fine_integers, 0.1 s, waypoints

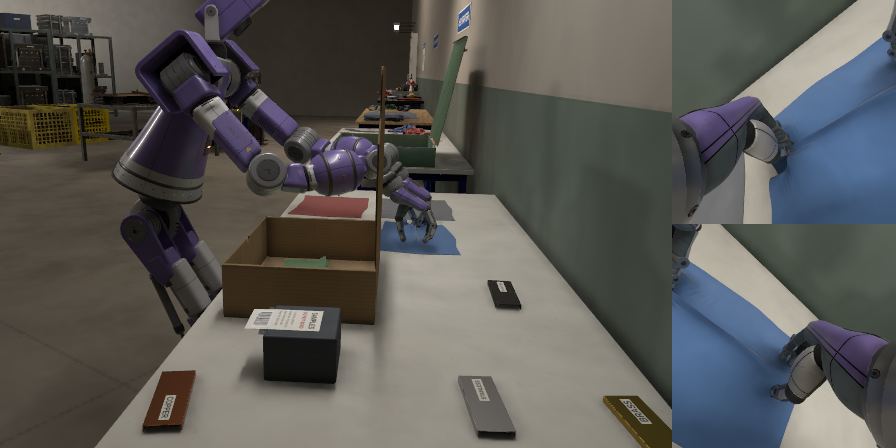R 640 -133 830, 4 -11 -99, 100 0 4, 43, tips 14 17 124, 22 76 126, 3 73 125, -12 74 122. L 656 73 817, 0 0 -100, -100 1 0, 0, tips 13 -45 123, 22 -51 126, 4 -49 127, -12 -47 122. Base. Camera 563 -1639 1251, -9 96 -25, 100 9 1
64042,-13300,82985,21550,21432,-760,4284,1430,1697,12395,2207,7643,12621,318,7320,12505,-1226,7369,12180,65551,7309,81738,-22128,22259,-33,0,1270,-4462,12290,2175,-5093,12584,352,-4917,12668,-1211,-4689,12194,0,0,0

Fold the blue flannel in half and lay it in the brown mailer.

63737,-13078,82717,21609,21474,-482,4809,1443,1546,12352,2193,7823,12595,326,7824,12500,-1262,7865,12167,65531,7458,81475,-22143,22255,0,0,2059,-7899,10236,1818,-2558,11240,538,-3483,11824,-1210,-4782,12114,-56,-43,1
